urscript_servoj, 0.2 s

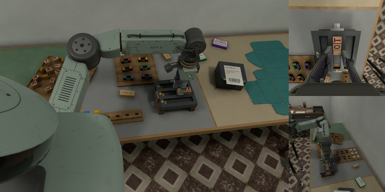R joints 11 109 92 81 -110 -92 -5, 573 -458 97, -1 0 -100, -100 -6 1, 27. Torso joints 606. Base. Camera -33 -188 865, 59 -12 -80, -11 -99 7
servoj([0.1878, 1.9067, 1.5977, 1.4189, -1.9134, -1.5971, -0.0956])
rq_move(197)
set_torso([0.606])
set_base([0.000, 0.000, 0.0000])

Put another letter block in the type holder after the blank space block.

servoj([0.1502, 1.9246, 1.5678, 1.4331, -1.9278, -1.6228, -0.0863])
